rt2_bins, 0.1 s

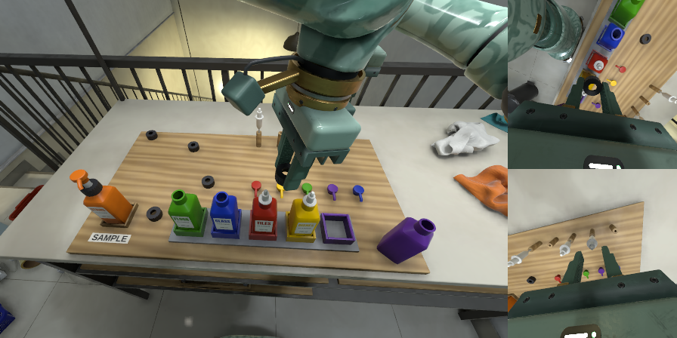R 656 -192 180, 0 1 -100, -1 -100 -1, 35. L 379 -40 232, -4 12 -99, 97 25 -1, 31. Base. Head 2 50. Camera 189 3 464, 64 2 -77, 4 -100 0

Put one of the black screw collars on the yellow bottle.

0 128 128 128 128 128 128 174 129 117 126 128 128 124 203 128 128 128 128 128
